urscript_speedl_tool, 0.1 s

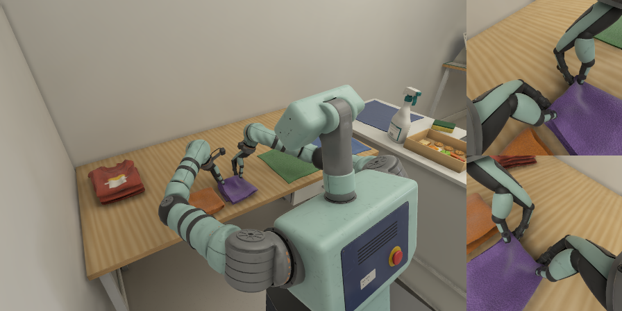R -6 709 926, 0 83 -55, -64 42 64, 5, tips 9 32 104, 17 46 106, 3 52 104. L -77 709 885, 47 83 -29, 21 -43 -88, 4, tips 17 -29 105, 18 -45 106, 3 -45 103. Base. Camera 1523, -2 55 84, 100 4 0

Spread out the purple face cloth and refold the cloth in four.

speedl(in_tool([0.002, -0.002, -0.014, 0.00, 0.00, 0.00]), a=5) # right
rq_move(127) # right
set_thumb([0.004, -0.031, -0.004]) # right
set_index([-0.008, 0.027, 0.002]) # right
set_middle([0.003, 0.025, -0.001]) # right
speedl(in_tool([0.000, 0.000, 0.000, 0.00, 0.00, 0.00]), a=5) # left
rq_move(129) # left
set_thumb([0.001, 0.032, -0.004]) # left
set_index([0.000, 0.000, 0.000]) # left
set_middle([0.000, 0.000, 0.000]) # left
set_base([0.000, 0.000, 0.00])
